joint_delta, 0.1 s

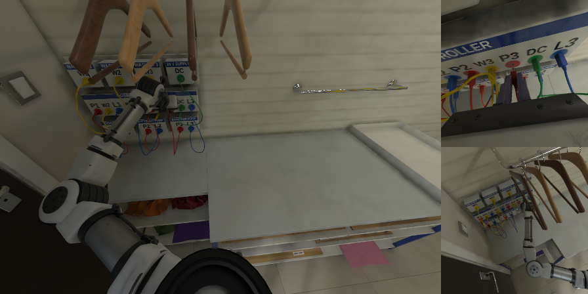R joints -60 88 68 89 -67 -72 -28, 919 164 272, 71 -1 -71, 0 -100 0, 12. Torso joints 572. Base. Camera 253 -9 611, 74 -8 -67, -11 -99 0

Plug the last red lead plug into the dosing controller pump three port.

R511499500485505507505488 B500500500
